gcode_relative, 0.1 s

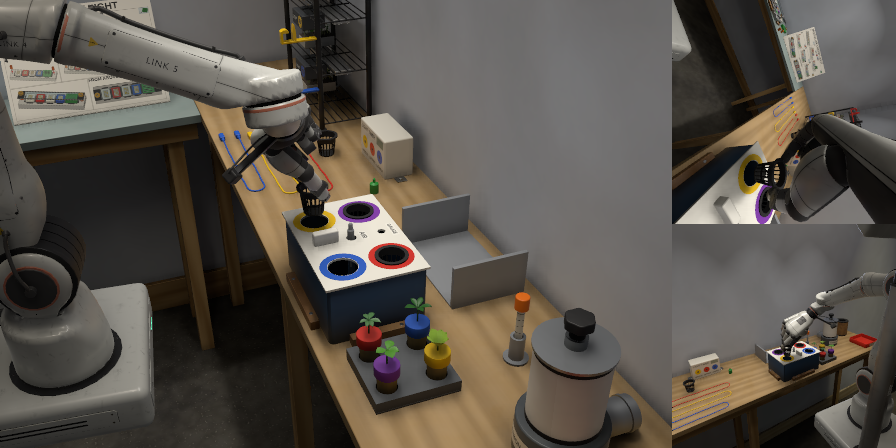R 489 141 192, 51 17 -85, -31 95 1, 29, tips 21 32 177, 22 102 178, 9 64 89, -15 61 79, -31 60 72. Base. Camera 303 -970 800, 17 83 -52, 97 -22 -3

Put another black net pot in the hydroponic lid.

G91 G1 X0.0 Y-0.2 Z-2.9 A0.0 B0.0 C0.0 S14.3
